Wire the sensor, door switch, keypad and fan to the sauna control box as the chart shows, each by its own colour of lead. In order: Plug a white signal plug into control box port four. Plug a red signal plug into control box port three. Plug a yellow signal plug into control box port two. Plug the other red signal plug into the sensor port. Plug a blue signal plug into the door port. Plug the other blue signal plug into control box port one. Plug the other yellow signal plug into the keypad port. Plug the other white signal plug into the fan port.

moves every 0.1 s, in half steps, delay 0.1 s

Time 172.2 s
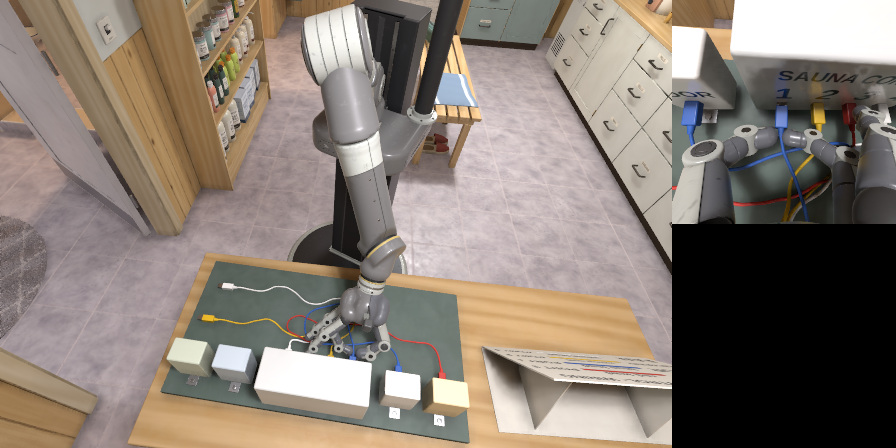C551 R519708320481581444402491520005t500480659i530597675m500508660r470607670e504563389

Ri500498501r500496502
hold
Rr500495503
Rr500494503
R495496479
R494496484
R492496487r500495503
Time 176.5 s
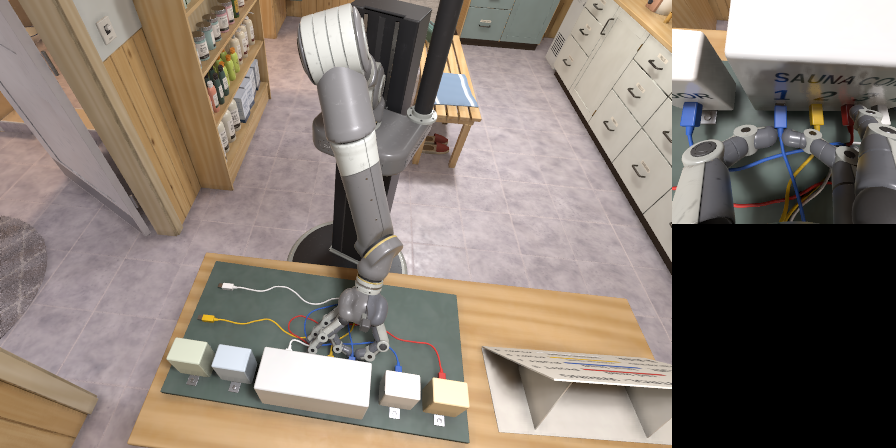C551 R518708320482581443402492519005t500479660i530594677m500507659r470601674e503563390

R494502491500500507500
R495502487
R494500481
R493500478
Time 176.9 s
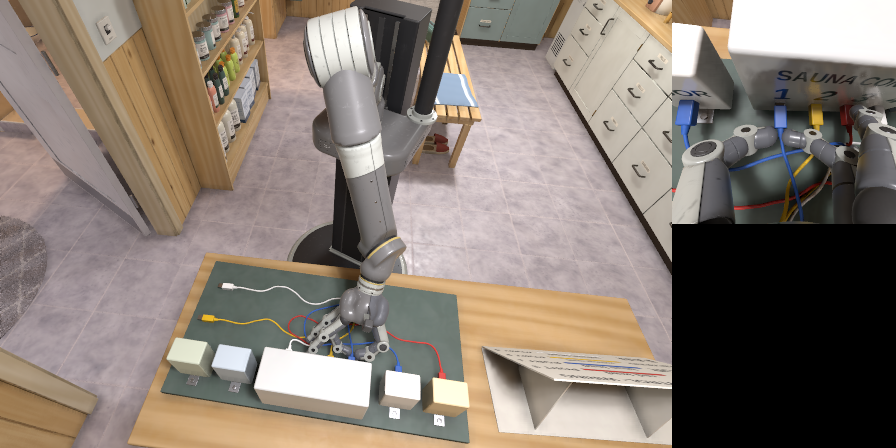C551 R518709320479580444403488519005t500479660i530594677m500507659r470601674e505563389

R494498477
R494498477
hold
hold
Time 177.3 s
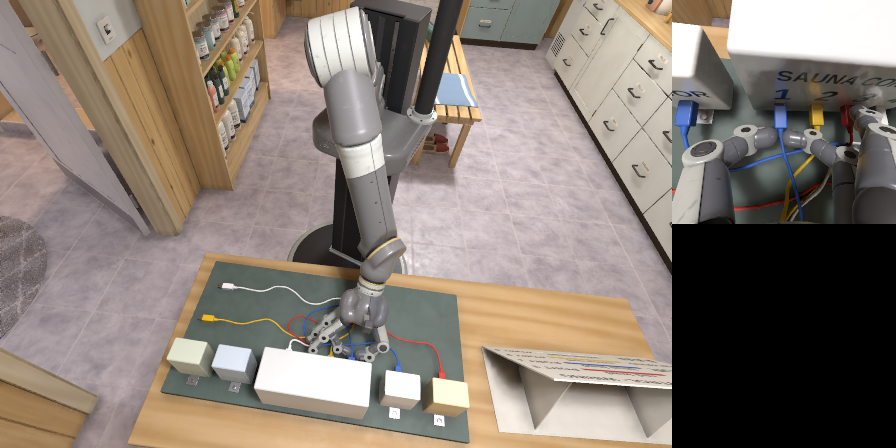C551 R518709320479580444403488519005t500479660i530594677m500507659r470601674e505563389

R494498481
hold
hold
hold
